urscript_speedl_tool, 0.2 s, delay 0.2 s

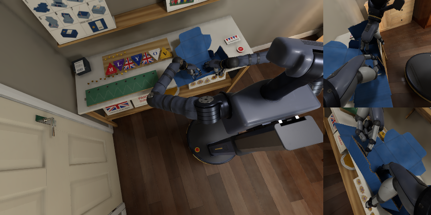R 288 1043 644, -3 100 4, -78 -5 62, 96, tips 15 -12 123, 21 106 124, 4 107 125, -12 107 122, -28 104 103. L 139 1007 582, 11 96 -26, -84 -5 -54, 0, tips 32 -78 94, 28 -111 121, 6 -40 64, -10 -37 58, -22 -38 54. Base. Camera 1806, -10 94 32, 99 10 0

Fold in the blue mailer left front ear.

speedl(in_tool([0.000, 0.000, 0.000, 0.00, 0.00, 0.00]), a=5) # right
rq_move(22) # right
set_thumb([-0.002, 0.011, -0.002]) # right
set_index([0.000, 0.000, 0.000]) # right
set_middle([-0.002, -0.006, -0.002]) # right
set_ring([0.000, 0.000, 0.000]) # right
set_little([0.000, 0.000, 0.000]) # right
speedl(in_tool([-0.066, 0.005, -0.032, 0.03, -0.53, -0.32]), a=5) # left
rq_move(255) # left
set_thumb([0.000, 0.000, 0.000]) # left
set_index([0.007, 0.001, -0.001]) # left
set_middle([0.000, 0.000, 0.000]) # left
set_ring([0.000, 0.000, 0.000]) # left
set_little([0.000, 0.000, 0.000]) # left
set_base([0.000, 0.000, 0.00])
